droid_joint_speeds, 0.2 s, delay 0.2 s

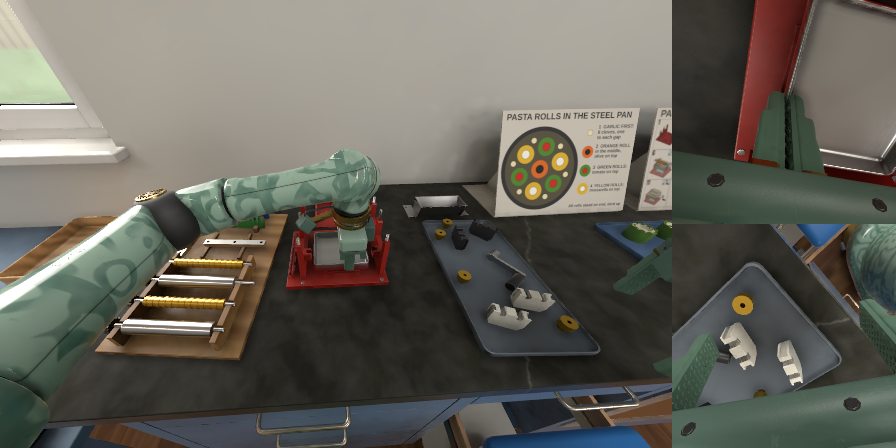R joints 105 76 -77 122 148 -131 20, 391 -351 1057, 1 0 -100, -96 26 -1, 110. L joints 90 20 -78 94 123 -122 39, 493 55 961, 1 -1 -100, 97 26 0, 2. Torso joints 293. Base. Head 12 39. Camera 168 17 1339, 76 16 -63, 20 -98 0

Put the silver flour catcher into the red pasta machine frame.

[0.00, 0.00, 0.00, 0.00, 0.00, 0.00, 0.00, 0.00, 0.08, 0.02, -0.01, 0.03, 0.10, -0.02, 0.04, 0.89, 0.000, 0.000, 0.000, 0.00, 0.00, 0.00]
